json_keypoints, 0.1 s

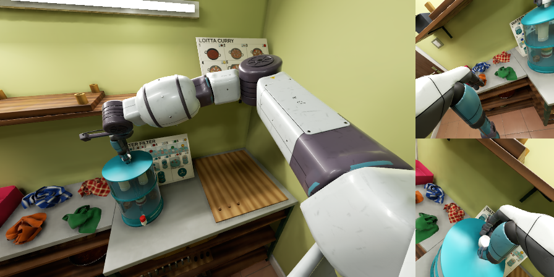R 752 -35 354, 1 -2 -100, 100 0 1, 28, tips 21 33 153, 34 81 155, 8 83 154. L 550 372 286, 0 0 -100, -100 0 0, 119, tips 21 13 152, 30 -130 154, 6 -130 154. Base. Head -33 31. Camera 117 -49 762, 72 -47 -52, -55 -84 0
{"right": {"points": [750.7, -33.3, 474.1, 727.7, -35.2, 353.9, 776.1, -35.1, 354.4], "thumb": [20.8, 32.8, 153.3], "index": [34.2, 80.7, 154.7], "middle": [8.2, 82.6, 154.0]}, "left": {"points": [549.8, 371.8, 406.4, 480.2, 371.7, 286.5, 619.2, 371.8, 286.4], "thumb": [21.4, 13.5, 151.9], "index": [29.9, -129.6, 153.6], "middle": [5.7, -130.1, 154.5]}, "base": [0.0, 0.0, 0.000], "head": [-0.578, 0.542]}

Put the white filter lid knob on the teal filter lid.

{"right": {"points": [750.6, -33.4, 472.1, 727.1, -35.4, 352.0, 776.1, -35.2, 352.3], "thumb": [21.1, 33.3, 153.1], "index": [34.1, 81.1, 154.5], "middle": [8.2, 82.9, 153.8]}, "left": {"points": [550.2, 371.7, 406.3, 480.6, 371.6, 286.4, 619.6, 371.8, 286.2]}, "base": [0.0, -0.2, 0.000]}
